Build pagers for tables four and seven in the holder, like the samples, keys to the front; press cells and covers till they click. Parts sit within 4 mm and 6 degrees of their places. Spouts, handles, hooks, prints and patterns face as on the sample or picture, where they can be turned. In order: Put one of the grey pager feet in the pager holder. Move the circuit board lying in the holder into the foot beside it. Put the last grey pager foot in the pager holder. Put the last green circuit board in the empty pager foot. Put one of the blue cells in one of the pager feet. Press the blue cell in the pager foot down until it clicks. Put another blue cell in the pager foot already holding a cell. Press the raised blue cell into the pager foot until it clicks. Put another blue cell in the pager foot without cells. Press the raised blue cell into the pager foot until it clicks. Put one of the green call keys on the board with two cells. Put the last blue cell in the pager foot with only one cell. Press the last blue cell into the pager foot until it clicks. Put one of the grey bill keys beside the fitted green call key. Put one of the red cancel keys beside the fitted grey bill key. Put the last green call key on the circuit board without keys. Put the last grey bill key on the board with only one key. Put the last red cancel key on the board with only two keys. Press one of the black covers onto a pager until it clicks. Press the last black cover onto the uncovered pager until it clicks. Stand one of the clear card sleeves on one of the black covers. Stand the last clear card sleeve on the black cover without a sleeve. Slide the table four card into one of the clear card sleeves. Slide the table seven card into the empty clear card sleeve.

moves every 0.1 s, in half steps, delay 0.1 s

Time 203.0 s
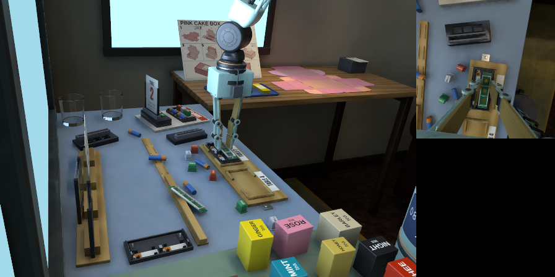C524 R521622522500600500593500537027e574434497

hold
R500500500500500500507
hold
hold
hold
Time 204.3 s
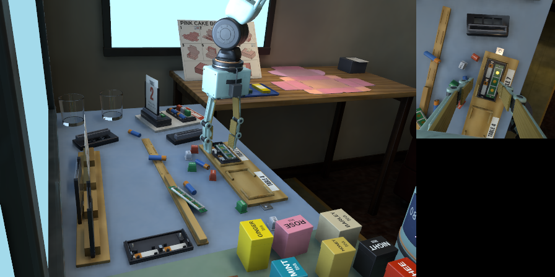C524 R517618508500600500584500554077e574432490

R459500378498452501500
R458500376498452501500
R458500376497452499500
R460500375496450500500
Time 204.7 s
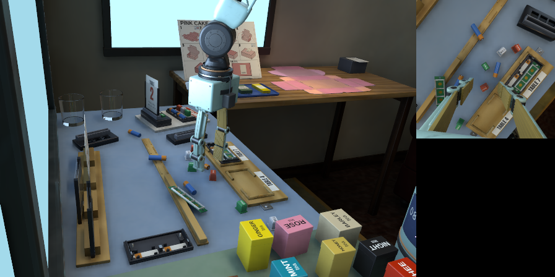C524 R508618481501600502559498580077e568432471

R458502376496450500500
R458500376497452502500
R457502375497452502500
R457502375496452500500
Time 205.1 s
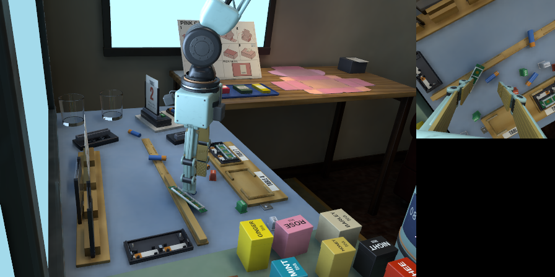C524 R499618454501600502525498597077e563434453

R457506375496452500500
R458508376496452500500
R459506378495452503500
R458508381495454503500
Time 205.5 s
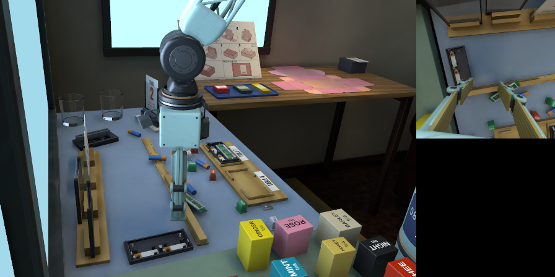C524 R489619427501600502488498599077e559439436

R464508398496460500500
R473508426496470500500
R484508456495482503500
R493504481
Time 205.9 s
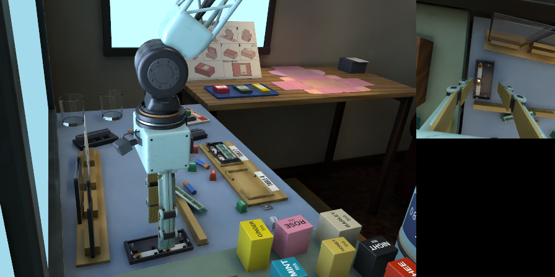C524 R483621407501600502462499592077e556445423

R498502497497498502500
R498502501
hold
hold
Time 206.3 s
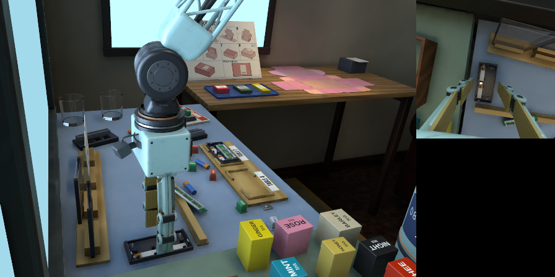C524 R482621405500600501460499592077e556446422

hold
R501510502
R501518502
R501522502
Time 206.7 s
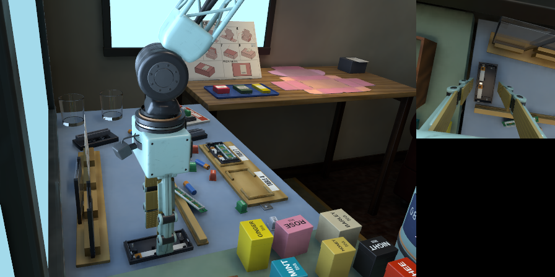C524 R482623406500600500460500592077e555446422

R500520500
R500518500
R500514500
hold
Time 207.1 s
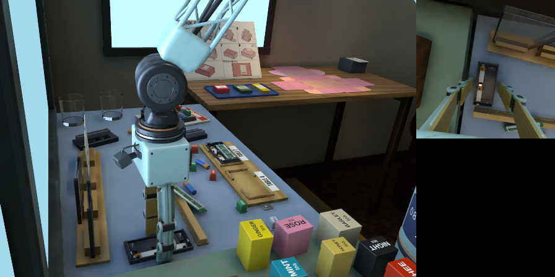C524 R482627406500600500460500592077e553449421

hold
hold
R500500500500500500483
hold
hold
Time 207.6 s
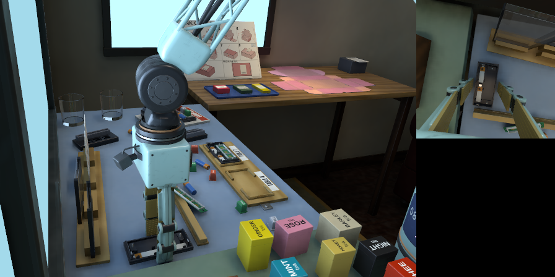C524 R482627406500600500460500592076e553449421

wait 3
R500500500500500500497
hold
hold
R500490500
R501476502
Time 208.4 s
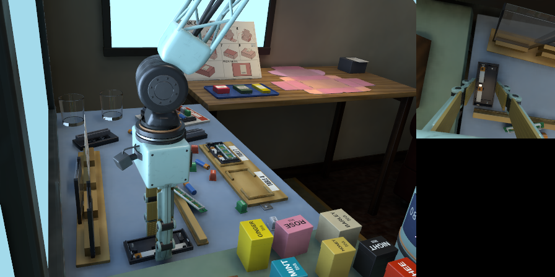C524 R482627406500600500460500592062e553449421

R506462506500504500500
R513456514500510500500
R531468537500526500500
R550484561499542498500
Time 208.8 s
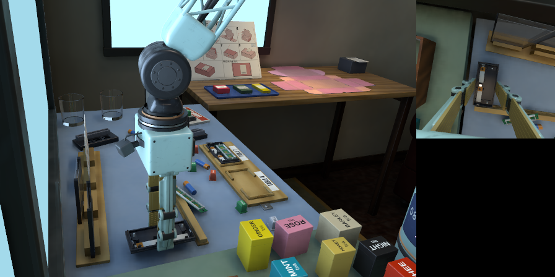C524 R484620407500600500463500593062e557444423

R566498582499554498500
R575500593499562498500
R581500599501568497500
R582502601501568497500
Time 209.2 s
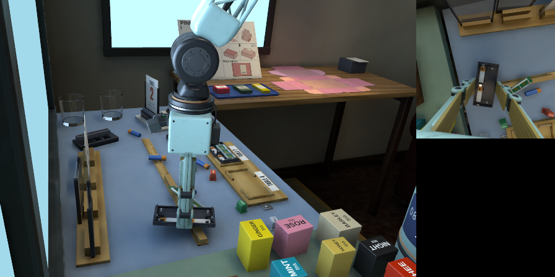C524 R497618424499600499502501600062e563436434

R583504600502568496500
R582504601502566496500
R580506597502566496500
R581506599502566496500
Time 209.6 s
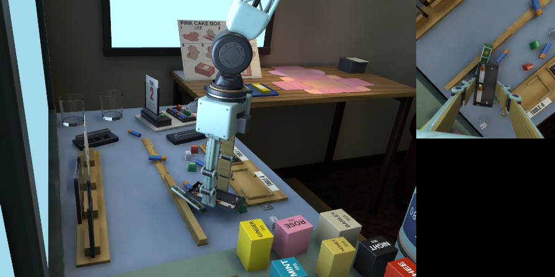C524 R515619446498600499552502585062e569429448

R579506595502564496500
R573506589502560496500
R556504569502546496500
R538504545504532495500
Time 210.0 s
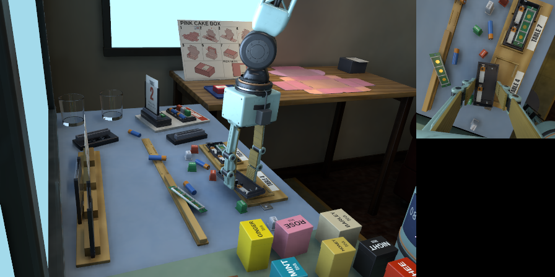C524 R532620467498600498586502551062e575425463

R518504522504516495500
R506504506502504496500
hold
hold
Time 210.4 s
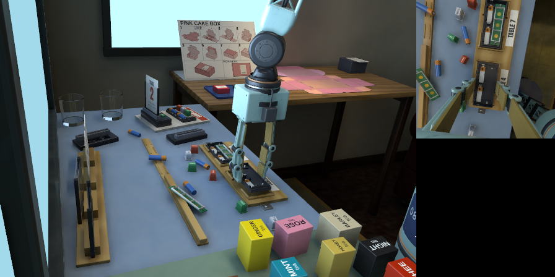C524 R538621473499600499593501537062e576425467

hold
R498508501502500499500
R498514501
R500514500
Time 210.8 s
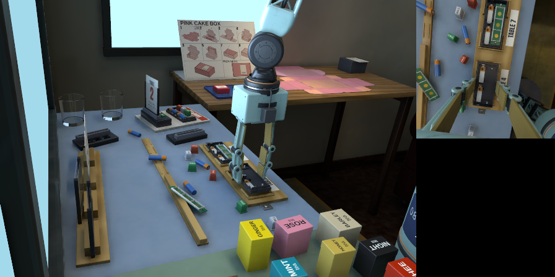C524 R537622473500600500593500537062e575425467

R500510500
R500508500
R500506500
hold
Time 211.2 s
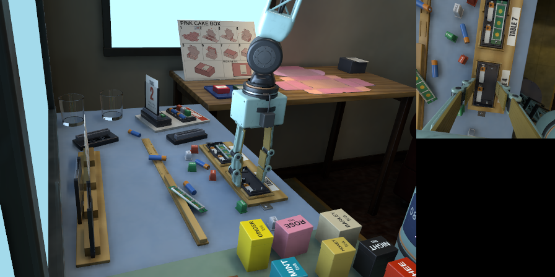C524 R537624473500600500593500537062e573427467

hold
R500502500500500500509
hold
hold
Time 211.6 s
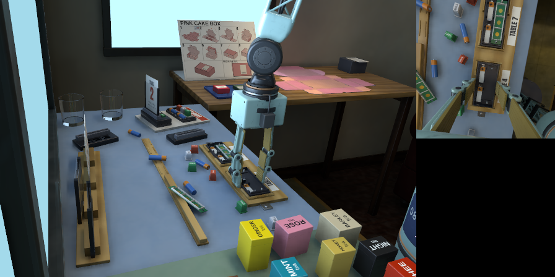C524 R537624473500600500593500537062e572427467

hold
R500492500
R500482500
R496466498501498502500
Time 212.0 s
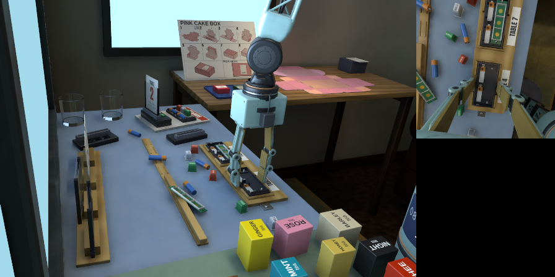C524 R537624473500600500593500537071e573427467

R488452495499496503500
R474454487497490506471
R455474478496484509500
R439494471496480514500
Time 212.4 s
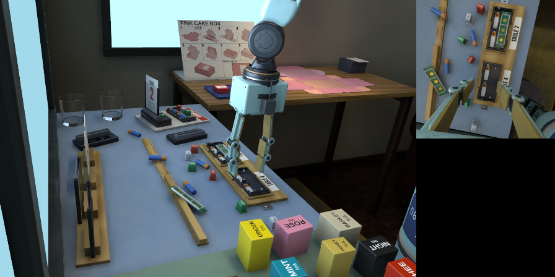C524 R533614471496600499591504542068e580421465

R430500467496476516500
R435500468494476517500
R439502471496478516500
R445504474497480515500
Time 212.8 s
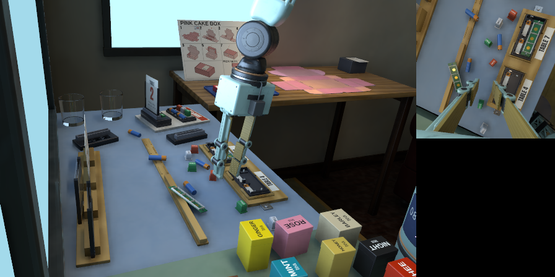C524 R519615464487599495581514557042e578422462

R450502474497484515500
R455500478496486514500
R456498480498486513500
R456498480498486513500
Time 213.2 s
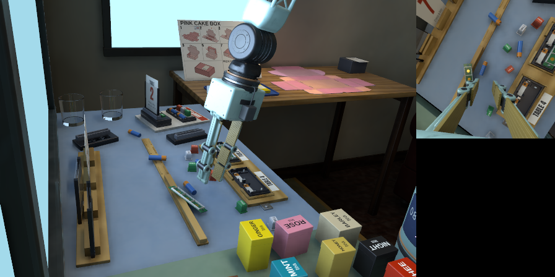C524 R509616459478597492572522566042e575425461

R458498480498486513500
R458498483498486513500
R457498481500486512500
R459500482500486512500
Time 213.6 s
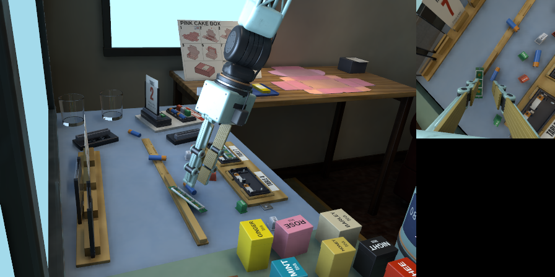C524 R500616454472595489562527573042e572427460

R465498483500488512500
R473498490499492510500
R485500495
hold
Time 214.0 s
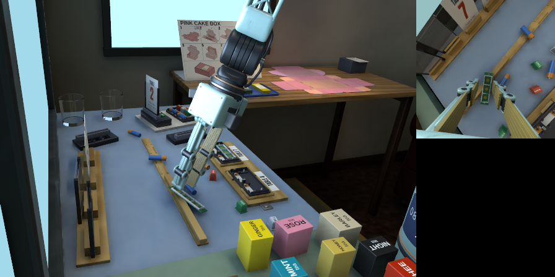C524 R494617451466593487555531578042e569429459

hold
hold
hold
hold
